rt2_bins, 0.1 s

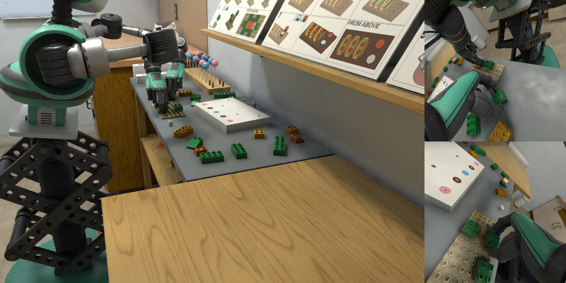R 381 46 846, -1 -2 -100, -2 -100 2, 29, tips 14 23 124, 25 66 125, 6 67 125, -10 42 56, -22 42 50. L 459 216 843, 0 0 -100, 54 84 -1, 30, tips 15 -25 125, 23 -71 125, 6 -70 126, -10 -40 66, -22 -39 59. Base. Camera 162 -1233 1267, 29 87 -40, 95 -32 -1

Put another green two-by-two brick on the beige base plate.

0 128 128 129 128 128 128 172 128 126 128 128 128 128 128 129 128 128 128 128 128 128 128 128 128 129 128 128 128 217 128 130 128 128 128 128 128 127 128 128 128 128 128 128 128 128 128 128
